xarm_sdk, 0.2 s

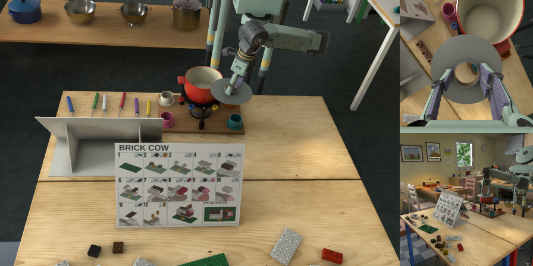R 650 -166 269, -8 -15 -99, -85 52 0, 57. Base. Camera 1750 -464 1139, -69 12 -71, 8 99 9
arm.set_servo_cartesian([650.0, -166.2, 269.3, -179.7, -9.8, -121.4])
arm.set_gripper_position(401)
base.move(0.0, 0.0, 0.0)

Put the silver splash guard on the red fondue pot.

arm.set_servo_cartesian([608.4, -194.4, 289.4, -179.9, -10.0, -121.6])
arm.set_gripper_position(335)
base.move(-0.1, -0.2, 0.0)
